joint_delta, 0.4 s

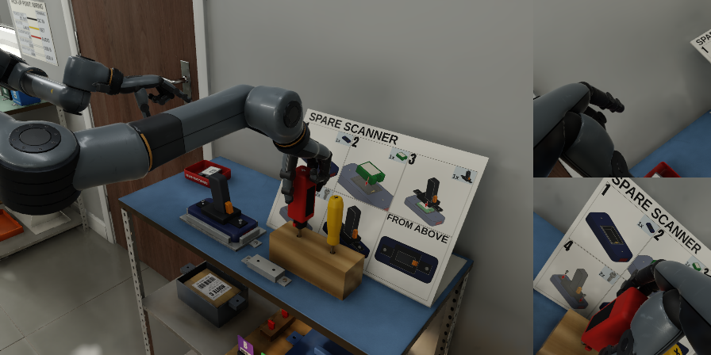R joints 49 54 -44 79 69 -55 5, 717 -278 184, 0 1 -100, 92 40 0, 61, tips 17 8 124, 27 88 125, 6 83 125, -13 40 67. L joints 19 58 -49 132 -14 -71 91, 545 146 234, 49 -9 -87, -86 -20 -47, 70, tips 17 12 122, 29 -105 124, 6 -43 75, -13 -40 67. Torso joints 715. Base. Camera 347 -958 610, 35 82 -46, 92 -39 0

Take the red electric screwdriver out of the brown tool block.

R492495481489496530500488t500506500i500494500m500492500r500500500 L500500500500500500500501t500501500i501501500m500500500r500500500
